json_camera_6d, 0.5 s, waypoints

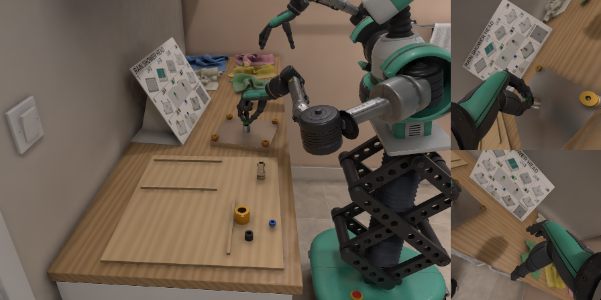R 201 -403 1495, 3 87 49, -99 -2 10, 96, tips 15 -12 123, 21 106 124, 4 106 125, -13 107 122, -28 104 102. L 78 -109 1332, -27 85 46, 79 47 -39, 6, tips 13 -37 124, 23 -54 124, 6 -61 126, -10 -43 56, -22 -42 51. Base. Camera 625, -3 -87 -49
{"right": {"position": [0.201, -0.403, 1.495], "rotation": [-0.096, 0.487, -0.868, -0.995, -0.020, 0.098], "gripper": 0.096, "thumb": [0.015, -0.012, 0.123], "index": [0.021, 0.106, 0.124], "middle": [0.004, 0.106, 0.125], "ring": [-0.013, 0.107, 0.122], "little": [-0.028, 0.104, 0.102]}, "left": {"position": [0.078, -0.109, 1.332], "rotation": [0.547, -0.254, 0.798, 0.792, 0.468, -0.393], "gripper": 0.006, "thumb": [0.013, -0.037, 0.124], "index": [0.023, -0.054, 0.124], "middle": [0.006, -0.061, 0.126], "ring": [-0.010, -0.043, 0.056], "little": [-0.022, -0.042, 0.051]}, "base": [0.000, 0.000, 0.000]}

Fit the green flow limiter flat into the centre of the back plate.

{"right": {"position": [0.201, -0.403, 1.495], "rotation": [-0.096, 0.487, -0.868, -0.995, -0.020, 0.098], "gripper": 0.096, "thumb": [0.015, -0.012, 0.123], "index": [0.021, 0.106, 0.124], "middle": [0.004, 0.106, 0.125], "ring": [-0.013, 0.107, 0.122], "little": [-0.028, 0.104, 0.102]}, "left": {"position": [0.081, -0.106, 1.333], "rotation": [0.515, -0.171, 0.840, 0.752, 0.561, -0.347], "gripper": 0.000, "thumb": [0.014, -0.044, 0.121], "index": [0.023, -0.053, 0.124], "middle": [0.006, -0.052, 0.122], "ring": [-0.010, -0.043, 0.056], "little": [-0.021, -0.041, 0.051]}, "base": [0.000, 0.000, 0.000]}
